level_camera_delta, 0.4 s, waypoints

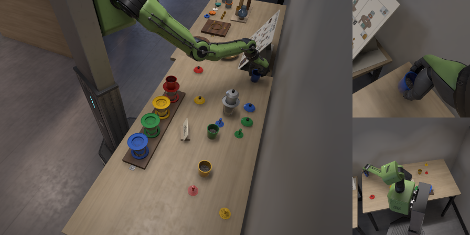R 455 854 1026, 0 100 0, 100 0 2, 47, tips 15 14 124, 24 76 125, 6 77 125, -10 41 64. Base. Camera 900, 0 77 64, 100 0 0

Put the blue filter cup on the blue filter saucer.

R477453503500503499485t500507499i500497500m500497499r500500496 B500500500
